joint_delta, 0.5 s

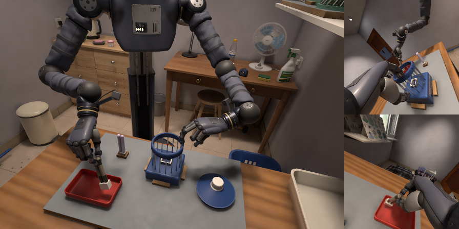R joints 14 36 -30 109 0 -63 76, 573 -245 156, 35 19 -92, 85 -48 22, 0, tips 15 37 124, 16 56 126, 6 44 67, -10 42 59, -22 41 53. L joints 40 21 -35 60 104 -78 -88, 556 69 156, -3 -51 -86, 7 86 -51, 47, tips 15 -16 124, 23 -78 126, 6 -78 125, -10 -41 66, -21 -39 59. Torso joints 784. Base. Camera 1008 -162 614, -78 27 -57, 29 96 6

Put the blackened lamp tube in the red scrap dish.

R483491498466478541509500t501505499i501493498m500500500r500500500l500500500 L499501498497495501501484t500500500i500501500m501509497r500500500l500500500 B500500500
